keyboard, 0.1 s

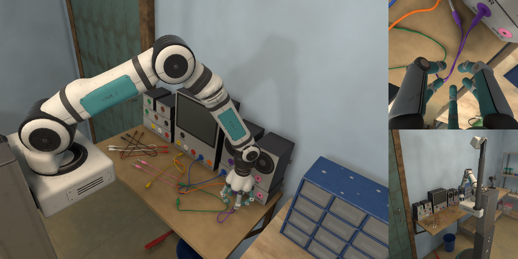R 216 763 675, 0 100 0, 48 0 -88, 46, tips 0 -36 147, 27 -9 147, 17 23 147, -17 23 147, -28 -9 147. Base. Camera 853, 4 55 83, 100 -7 0

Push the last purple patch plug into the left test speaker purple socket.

> d1 f1 w2 x7 thumb 0 -5 0 little -1 0 -1
